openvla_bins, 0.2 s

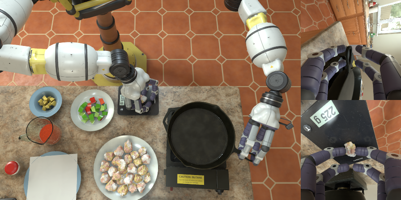R -17 3 1192, 33 46 83, 47 -84 28, 24, tips 29 -26 211, 29 24 211, -29 18 209, -29 -18 209. L 427 243 983, -33 94 11, -27 2 -96, 30, tips 29 27 234, 29 -28 234, -29 -28 234, -29 28 235. Camera 1166, 0 -31 -95

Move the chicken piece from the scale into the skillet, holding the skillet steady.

130 124 114 128 128 128 12 128 128 128 128 128 129 128 128 128 128 128 128 128 128 128 128 128 128 29 128 127 128 128 129 128 128 129 128 128 127 128
